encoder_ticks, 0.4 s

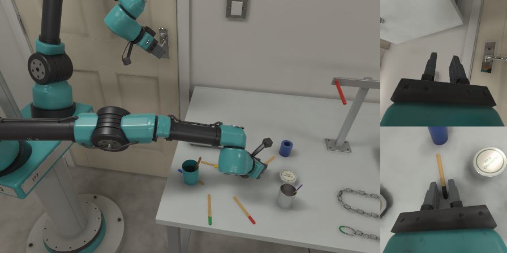R joints -15 87 23 23 39 121, 915 96 22, 45 64 -63, 82 -57 0, 22. L joints -8 4 123 104 -52 -75, 459 311 297, 48 48 -74, -77 64 -9, 30. Camera 885 -642 807, -22 72 -65, 96 30 0
1876,3036,2308,2314,2494,3422,22,1956,2099,3444,3236,1458,1197,30

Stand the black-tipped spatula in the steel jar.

1876,3043,2296,2308,2504,3431,0,1957,2099,3444,3236,1458,1197,30
